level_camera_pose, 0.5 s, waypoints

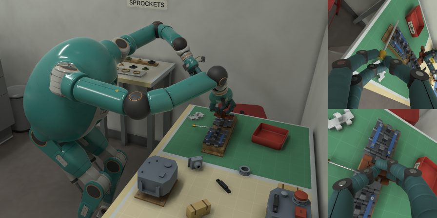R 259 560 1106, 27 83 49, 94 -33 3, 0, tips 0 -11 144, 12 -3 143, -12 13 147. L 204 551 1357, 49 70 -51, 16 -65 -74, 0, tips 0 9 145, 12 -13 146, -12 2 144. Base. Camera 675, 1 45 89, 100 -2 0
R565640526527583549594467503000t500500500i500500500m500500500 L551638589549570449516435426000t500500500i500500500m500500500 B500500500

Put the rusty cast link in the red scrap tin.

R566641526527583549595467503000t500511495i500497497m500487495 L552638589549571449516435425000t500489495i500516493m500504498 B611500499
